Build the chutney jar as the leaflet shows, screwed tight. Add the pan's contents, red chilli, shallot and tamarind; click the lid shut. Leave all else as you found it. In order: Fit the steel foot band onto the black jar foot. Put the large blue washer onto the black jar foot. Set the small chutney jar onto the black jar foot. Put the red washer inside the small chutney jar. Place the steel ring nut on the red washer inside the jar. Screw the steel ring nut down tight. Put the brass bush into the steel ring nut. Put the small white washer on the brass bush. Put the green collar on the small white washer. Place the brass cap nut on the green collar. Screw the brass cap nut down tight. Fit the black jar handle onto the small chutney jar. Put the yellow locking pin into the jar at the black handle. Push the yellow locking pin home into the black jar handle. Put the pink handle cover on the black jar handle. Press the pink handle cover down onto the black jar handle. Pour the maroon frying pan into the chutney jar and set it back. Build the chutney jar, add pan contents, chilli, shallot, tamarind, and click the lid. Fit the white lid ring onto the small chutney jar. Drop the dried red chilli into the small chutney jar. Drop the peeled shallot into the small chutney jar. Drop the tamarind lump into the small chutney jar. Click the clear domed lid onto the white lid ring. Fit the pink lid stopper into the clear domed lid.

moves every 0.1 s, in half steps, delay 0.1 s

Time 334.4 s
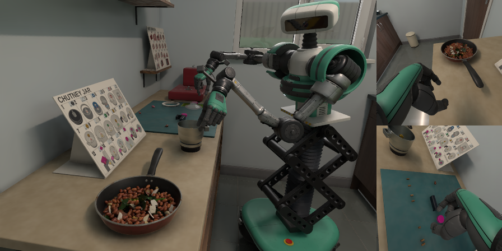C519 R523572606500600500418500443016t515525624i516569625m506543574r490540566l478539560e603527676 L514575473452588496491500600022t515479624i515427626m507456574r490460566l479461559e603584493

B495451465
B494448463
B494445461
B494443460
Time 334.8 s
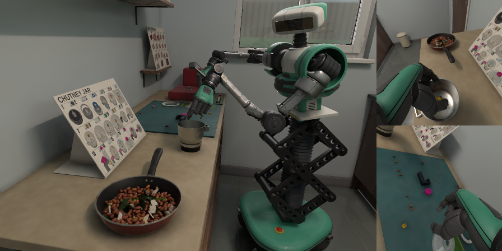C519 R528573640500600500413500452016t515525624i516569625m506543574r490540566l478539560e614527701 L505576509452588501501500600022t515479624i515427626m507456574r490460566l479461559e596584518

B494444460
B494445461
B495447463
B495451465
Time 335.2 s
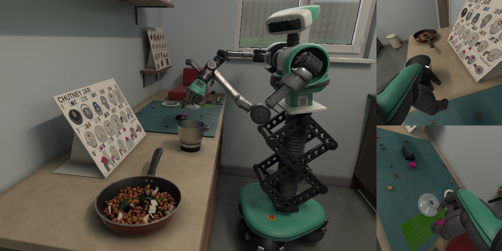C519 R537573678500600500407500462016t515525624i516569625m506543574r490540566l478539560e630527728 L499575550453588506513500599022t515479624i515427626m507456574r490460566l479461559e591584549

B495457469
B496463473
B498469478
B498476483
